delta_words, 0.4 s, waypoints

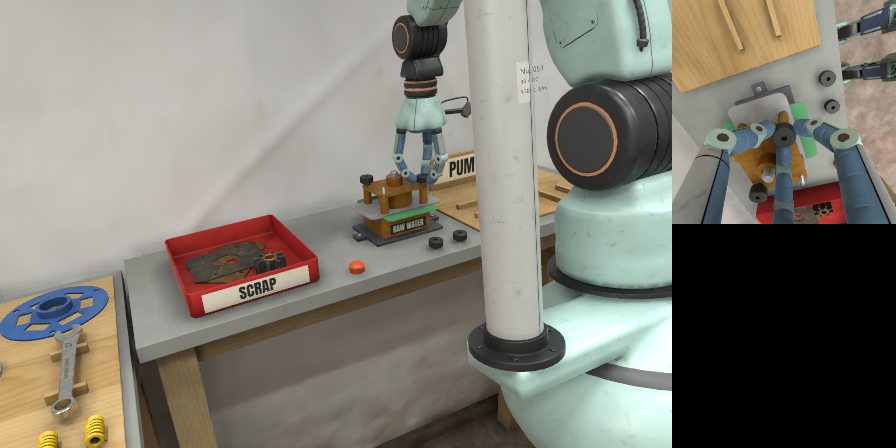R 140 299 938, 0 100 -1, -40 -1 -92, 23, tips 0 -20 147, 18 10 147, -16 9 147. Base. Camera 408, -3 38 92, 100 9 0

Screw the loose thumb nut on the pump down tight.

R down 1 near 1 cw 55 tipright 1 close 18t500524488i474485484m524487484 B500500500
